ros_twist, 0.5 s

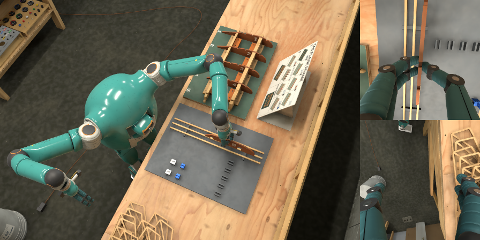R 226 -455 236, 4 3 -100, 98 18 5, 126, tips 0 -75 146, 12 74 147, -12 74 147. L 542 218 153, 19 12 -97, 31 -95 -6, 0, tips 0 9 145, 12 -7 147, -12 -7 146. Base. Camera 880 -369 1681, -35 30 -89, 73 68 -6

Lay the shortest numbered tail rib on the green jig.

right_twist: {linear: {x: 0.000, y: 0.000, z: 0.000}, angular: {x: 0.00, y: 0.00, z: 0.00}}
right_gripper: {position: 0.126}
right_thumb: {thumb_x: 0.000, thumb_y: 0.000, thumb_z: 0.000}
right_index: {index_x: 0.000, index_y: 0.000, index_z: 0.000}
right_middle: {middle_x: 0.000, middle_y: 0.000, middle_z: 0.000}
left_twist: {linear: {x: -0.160, y: 0.159, z: 0.009}, angular: {x: 0.01, y: 0.00, z: 0.00}}
left_gripper: {position: 0.000}
left_thumb: {thumb_x: 0.000, thumb_y: 0.000, thumb_z: 0.000}
left_index: {index_x: 0.000, index_y: 0.000, index_z: 0.000}
left_middle: {middle_x: 0.000, middle_y: 0.000, middle_z: 0.000}
cmd_vel: {linear: {x: 0.000, y: 0.000}, angular: {z: 0.000}}
